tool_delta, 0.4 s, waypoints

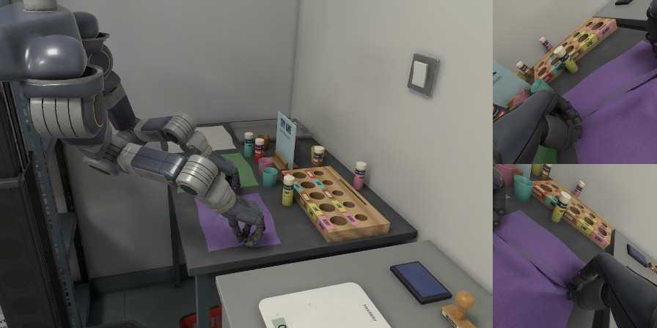R 8 575 778, -1 100 10, 94 -2 34, 1, tips 15 40 125, 21 53 126, 4 59 124, -13 49 122, -28 51 109. L -45 576 969, 3 100 -5, -98 2 -21, 0, tips 16 -41 122, 21 -55 125, 4 -56 125, -12 -51 122, -28 -52 109. Base. Camera 1451, 1 44 90, 100 -3 0

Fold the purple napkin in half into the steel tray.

R500500483500500500499t502515495i499488496m500500500r500500500l500500500 L502501482500500500501t500495498i500505498m500502499r500499500l500499500 B500500500
